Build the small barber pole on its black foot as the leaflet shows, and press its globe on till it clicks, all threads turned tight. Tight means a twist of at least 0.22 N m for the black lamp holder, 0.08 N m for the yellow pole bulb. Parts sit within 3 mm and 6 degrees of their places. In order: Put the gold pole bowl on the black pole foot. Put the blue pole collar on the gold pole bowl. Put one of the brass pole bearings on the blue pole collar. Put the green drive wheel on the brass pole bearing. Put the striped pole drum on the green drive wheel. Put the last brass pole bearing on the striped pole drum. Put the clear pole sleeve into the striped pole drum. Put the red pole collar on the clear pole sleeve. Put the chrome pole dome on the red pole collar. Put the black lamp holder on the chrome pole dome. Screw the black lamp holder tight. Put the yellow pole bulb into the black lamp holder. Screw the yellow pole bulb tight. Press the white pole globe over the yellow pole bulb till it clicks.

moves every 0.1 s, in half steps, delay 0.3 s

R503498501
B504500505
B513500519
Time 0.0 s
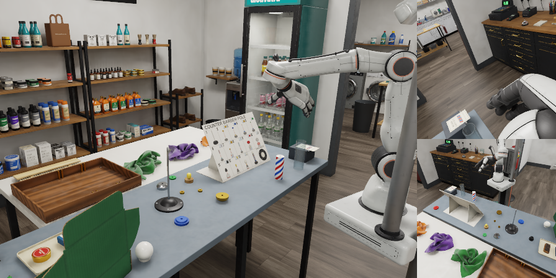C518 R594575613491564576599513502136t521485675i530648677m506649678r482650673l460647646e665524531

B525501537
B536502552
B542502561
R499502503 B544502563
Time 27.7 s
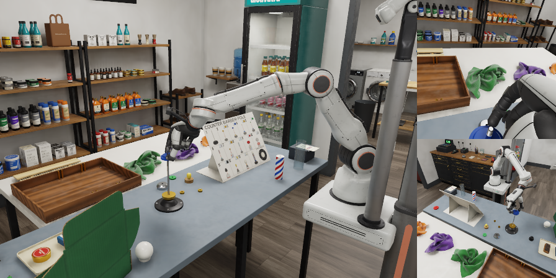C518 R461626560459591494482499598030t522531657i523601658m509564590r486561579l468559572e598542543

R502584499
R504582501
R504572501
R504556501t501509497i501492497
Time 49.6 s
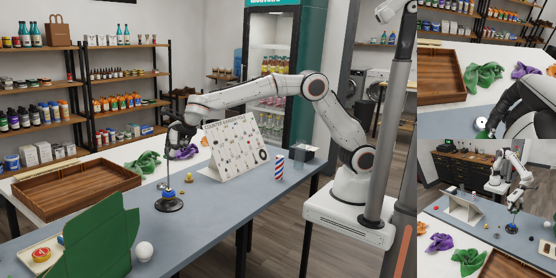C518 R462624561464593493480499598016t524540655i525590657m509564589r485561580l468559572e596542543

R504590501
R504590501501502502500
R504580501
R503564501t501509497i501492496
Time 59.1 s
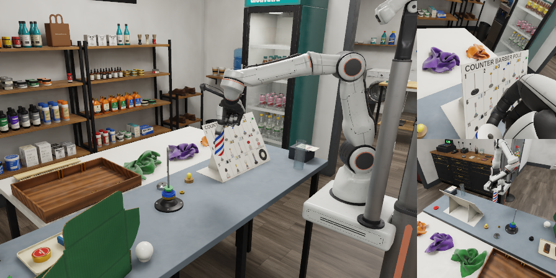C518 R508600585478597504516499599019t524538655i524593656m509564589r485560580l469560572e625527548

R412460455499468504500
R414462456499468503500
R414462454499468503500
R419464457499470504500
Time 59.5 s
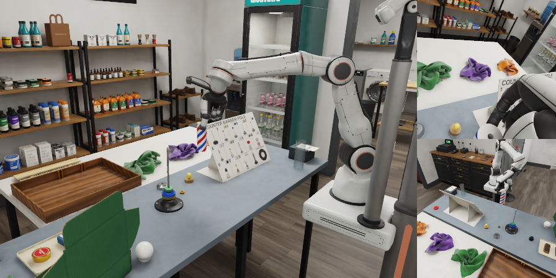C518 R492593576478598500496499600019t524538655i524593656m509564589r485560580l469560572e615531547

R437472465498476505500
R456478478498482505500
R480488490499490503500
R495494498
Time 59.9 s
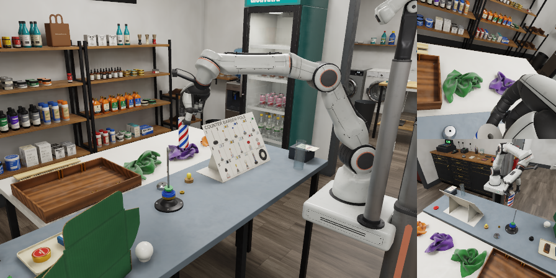C518 R473585565479598494472500596019t524538655i524593656m509564589r485560580l469560572e603538545

hold
R503496501499500504500
hold
hold
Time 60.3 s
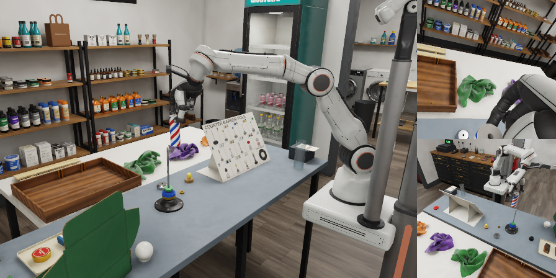C518 R470584563479597493468500595019t524538655i524593656m509564589r485560580l469560572e601539545

hold
hold
R504498501
R506496500
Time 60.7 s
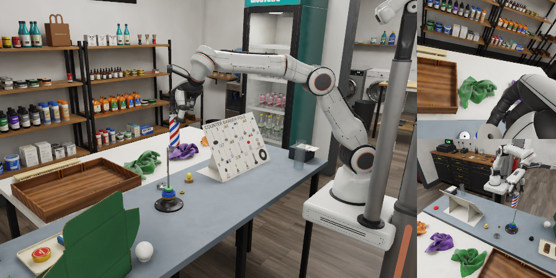C518 R469583563477597493468500595019t524538655i524593656m509564589r485560580l469560572e601539545

hold
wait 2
R488498496499500498500
R473498490497500499500
R467502486
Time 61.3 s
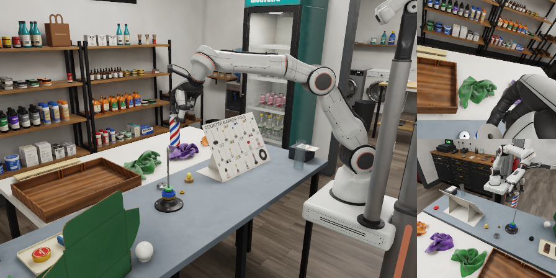C518 R470583563477597493468500595019t524538655i524593656m509564589r485560580l469560572e602538545

R473500489
R487502494
R497504499
R504506501
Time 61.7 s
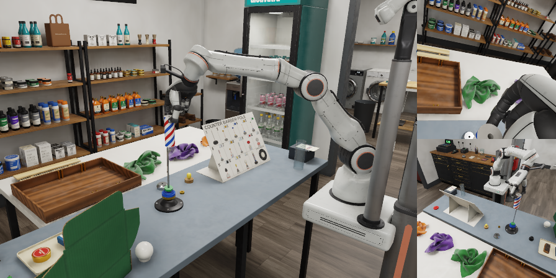C518 R463584561478597492468501595019t524538655i524593656m509564589r485560580l469560572e593545544

R504508501
R504508499498500501500
R502510499
hold
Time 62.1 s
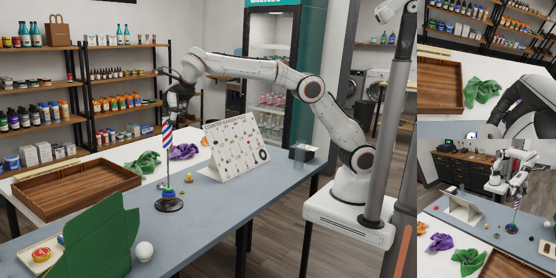C518 R463585560478597491468501595019t524538654i524593656m509564589r485560580l469560572e593545544

hold
hold
R504506499
R504502499
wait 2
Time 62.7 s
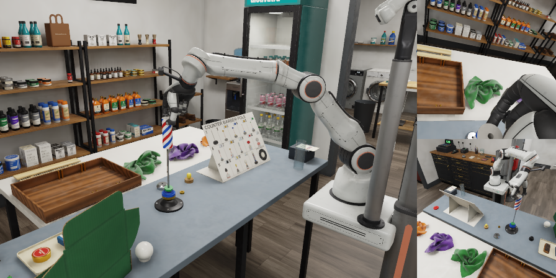C518 R462585560478597491468501595019t524538654i524593656m509564589r485560580l469560572e593545544

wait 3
R503502501t502509497i501492498r500501499
R504500501
R504500499
R505498496
R502498495
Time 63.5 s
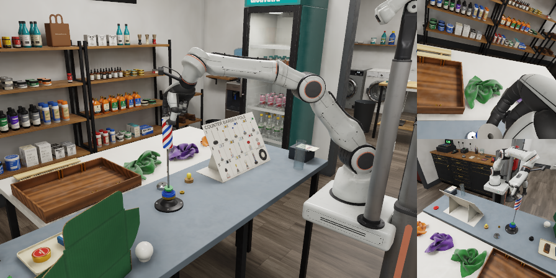C518 R462585561478597491468501595019t525538654i524593656m509564589r486561579l469560572e593545544

R501500497
R503500501
R505502502
hold
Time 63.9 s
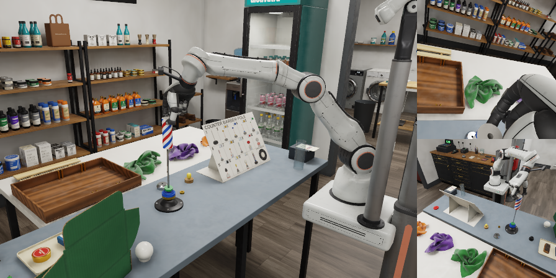C518 R462585560478597491468502595019t525538654i524593656m509564589r486561579l469560572e593545544

R503500501
R499498503
hold
R505498502
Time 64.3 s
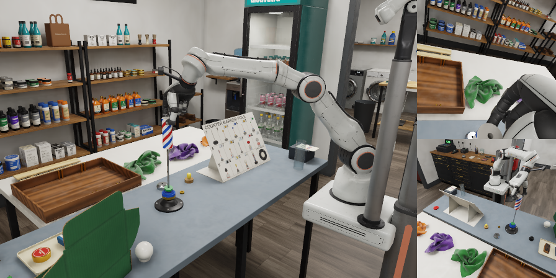C518 R463585560478597491468502595019t525538654i524593656m509564589r486561579l469560572e593545544

R508496504
R508498504
R504500501
hold
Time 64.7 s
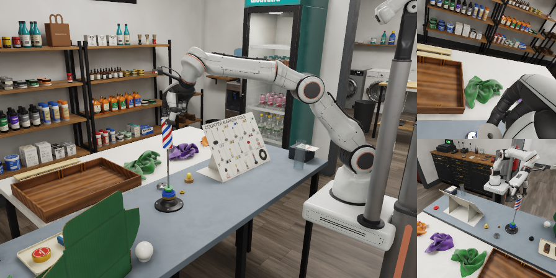C518 R462585561478597491468502595019t525538654i524593657m509564589r486561579l469560572e593545544

R502502499
R502502499
R502502499t499508498i501491497
hold
R506498500
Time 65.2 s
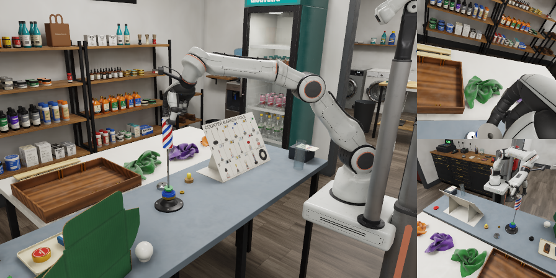C518 R462585561478597491468502595019t525538654i524594657m509564589r486561579l469560572e593545544

R506500500
R506498498
R505496496
hold
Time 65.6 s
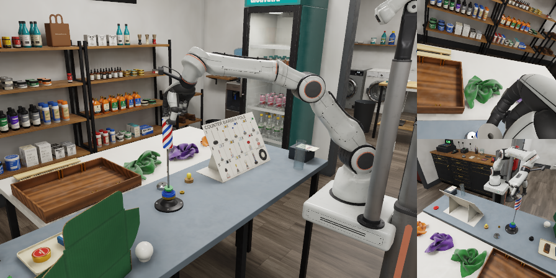C518 R463585561478597491468502595019t524538654i524593657m509564589r486561579l469560572e594545544

R501496497
R501494497
R502498499
R504500501
